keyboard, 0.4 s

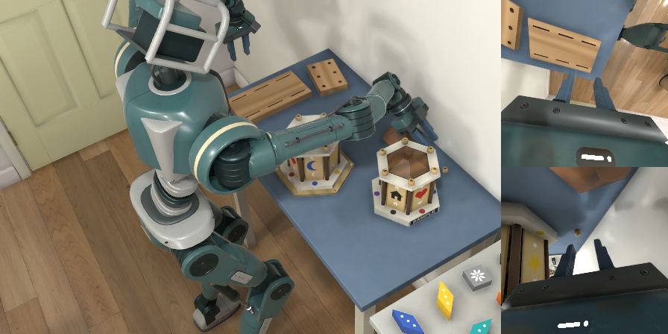R 352 1337 1236, 56 73 -40, 58 0 82, 36. L -172 1170 1504, -1 100 1, -85 0 -52, 36. Base. Camera 1413, -9 74 66, 99 12 0

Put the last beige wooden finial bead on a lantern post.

R> d9 f20 s13 k2 e4 l2
